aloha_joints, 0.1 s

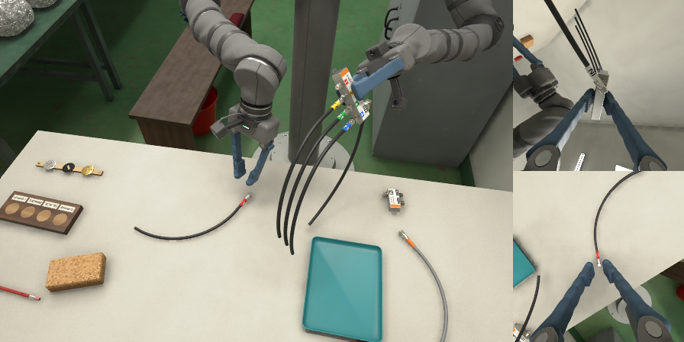R joints 72 9 -66 53 84 -108 -79, 724 -115 88, 23 -12 -97, -47 -88 0, 18. L joints 37 36 -45 110 -8 -25 27, 680 84 308, 85 -50 15, 29 69 66, 16. Camera 1228 13 753, -61 -13 -78, -16 99 -4
[0.649, 0.636, -0.778, 1.918, -0.135, -0.432, 0.466, 0.13, 1.255, 0.164, -1.158, 0.933, 1.472, -1.890, -1.376, 0.14]

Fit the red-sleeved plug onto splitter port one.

[0.647, 0.635, -0.775, 1.917, -0.140, -0.428, 0.466, 0.00, 1.241, 0.095, -1.166, 0.715, 1.369, -1.703, -1.566, 0.14]
